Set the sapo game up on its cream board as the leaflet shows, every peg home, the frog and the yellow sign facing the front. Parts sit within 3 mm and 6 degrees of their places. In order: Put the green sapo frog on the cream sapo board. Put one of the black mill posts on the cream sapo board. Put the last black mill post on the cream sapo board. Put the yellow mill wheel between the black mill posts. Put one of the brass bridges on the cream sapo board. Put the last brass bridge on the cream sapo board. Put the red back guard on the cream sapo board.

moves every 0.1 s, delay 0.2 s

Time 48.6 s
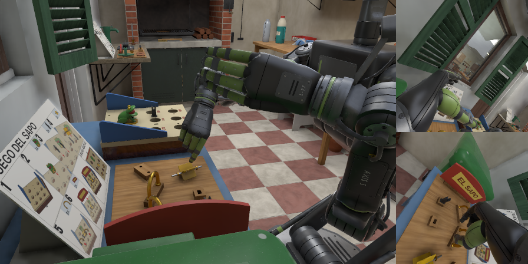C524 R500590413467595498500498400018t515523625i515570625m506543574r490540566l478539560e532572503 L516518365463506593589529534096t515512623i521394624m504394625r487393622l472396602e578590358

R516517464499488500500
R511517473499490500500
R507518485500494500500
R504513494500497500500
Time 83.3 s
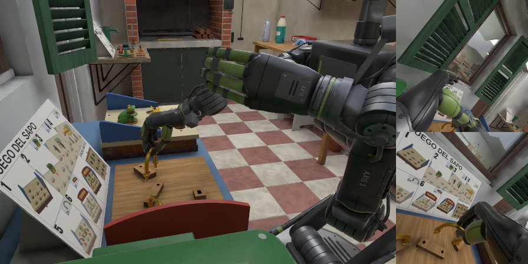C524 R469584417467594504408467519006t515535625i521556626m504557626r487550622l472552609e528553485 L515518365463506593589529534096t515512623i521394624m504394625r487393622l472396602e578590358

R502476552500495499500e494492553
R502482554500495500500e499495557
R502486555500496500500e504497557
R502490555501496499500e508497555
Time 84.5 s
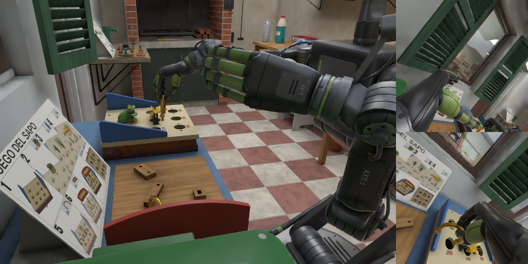C524 R471568485467594500406467499006t515535625i521556626m504557626r487550622l472552609e540549552 L515518365463506593589529534096t515512623i521394624m504394625r487393622l472396602e578590358

R503502555500495500500e540493535
R502504555500495500500e540491531
R502505555500496500500
R502506554500496500500
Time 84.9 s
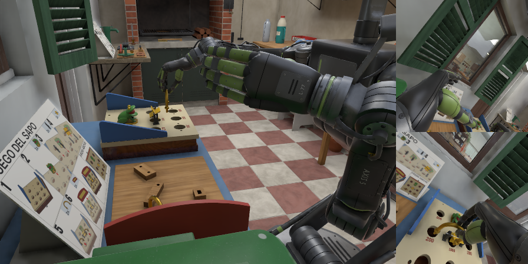C524 R472569509467594498406467492006t515535625i521556626m504557626r487550622l472552609e557546570 L516518366463506593589529534096t515512623i521394624m504394625r487393622l472396602e578589358

R502508554500495500500
R503512553500495500500
R503514551501496500500
R502517543501497500500
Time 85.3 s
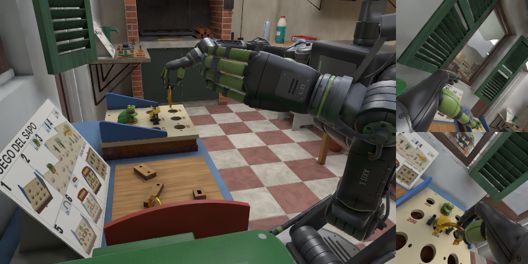C524 R472574535468594495407467484006t515535625i521556626m504557626r487550622l472552609e577542580 L515518366463506593589529534096t515512623i521394624m504394625r487393622l472396602e578590358

R501519533500497500500
R502518520
R502514509
R501506502
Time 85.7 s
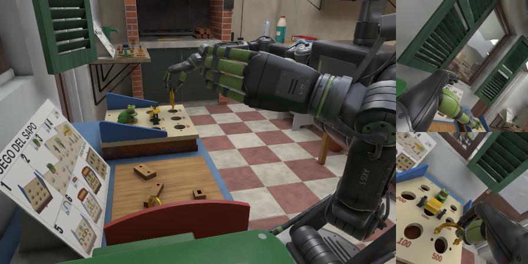C524 R472583550468595494407467481006t515535625i521556626m504557626r487550622l472552609e583541582 L515518366463506593589529534096t515512623i521394624m504394625r487393622l472396602e578590358

R501500500
hold
hold
hold
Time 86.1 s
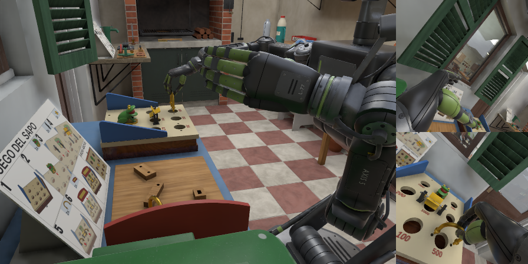C524 R472585551468595494407467481006t515535625i521556626m504557626r487550622l472552609e583541582 L515518366463506593589529534096t515512623i521394624m504394625r487393622l472396602e578590358

hold
R502498498
R502498497
hold
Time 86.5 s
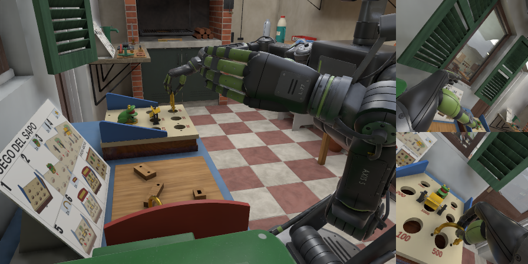C524 R472585551468595494407467481006t515535625i521556626m504557626r487550622l472552609e583541582 L515518366463506593589529534096t515512623i521394624m504394625r487393622l472396602e578590358

R501498499
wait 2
R501501499501499500500
R501504499
R501504499
